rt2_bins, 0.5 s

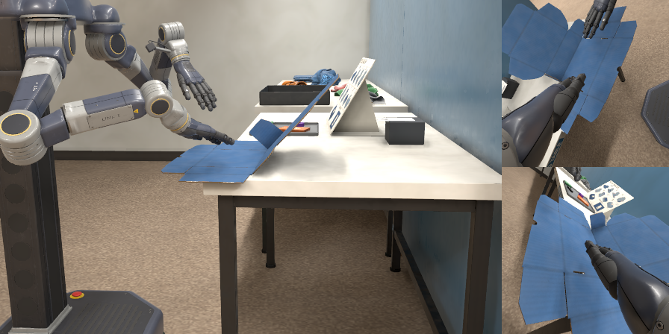R 434 -170 802, 12 18 -98, 54 82 21, 29, tips 55 104 74, 26 141 100, 5 154 102, -18 145 98, -40 123 85. L 332 177 914, -16 13 -98, -77 61 21, 30, tips 55 -104 74, 27 -144 97, 4 -153 102, -18 -145 97, -40 -123 85. Base. Camera 667 -1553 1090, -7 97 -21, 100 7 -1

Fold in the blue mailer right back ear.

0 128 127 128 128 128 128 180 128 128 128 128 128 128 128 128 128 128 128 128 128 128 128 128 127 128 128 128 128 177 128 128 128 128 128 128 128 128 128 128 128 128 128 128 128 115 78 154
